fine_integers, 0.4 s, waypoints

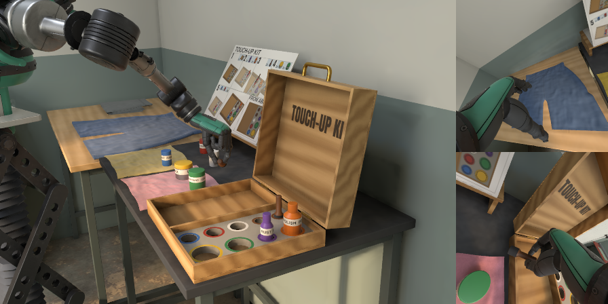R 379 -474 113, -3 -12 -99, 60 -79 8, 1, tips 15 36 124, 16 60 125, 6 44 66, -10 41 59, -22 41 53. L 479 287 383, 0 0 -100, -100 1 0, 96, tips 15 12 123, 21 -106 124, 4 -106 125, -13 -107 122, -28 -104 102. Base. Camera -451 -1261 509, 70 64 -31, 66 -75 -3
37870,-47382,11303,28814,9653,-951,113,1521,3592,12448,1561,6012,12521,637,4400,6550,-972,4115,5883,-2169,4084,5329,47898,28691,38347,22104,-22322,11,9600,1505,1197,12309,2112,-10565,12424,395,-10618,12530,-1256,-10691,12154,-2814,-10437,10222,0,0,0

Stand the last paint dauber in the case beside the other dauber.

34672,-52014,11343,24884,13681,-5045,0,1604,4276,12251,1618,5454,12360,628,4396,6533,-978,4076,5952,-2115,4009,5398,47903,28695,38344,22104,-22322,12,9600,1504,1197,12309,2112,-10565,12424,395,-10618,12530,-1257,-10691,12154,-2815,-10437,10222,-2,10,1
